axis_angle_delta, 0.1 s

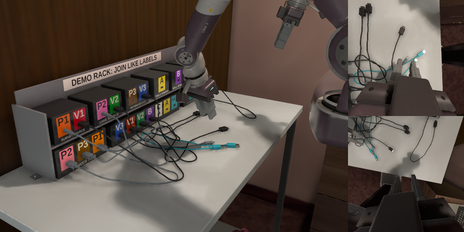R 333 -300 293, 27 11 -96, 34 -94 -1, 29. L 455 -24 111, -11 -41 -91, -97 25 1, 23. Base. Camera 42 852 490, 48 -79 -38, -85 -52 1

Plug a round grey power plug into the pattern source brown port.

right position: 0.1 0.0 0.0; rotation: -0.12 0.99 0.11 0.1
left position: -0.5 -0.5 -4.4; rotation: -0.03 -0.01 -1.00 15.5
base: 0.0 0.0 0.0
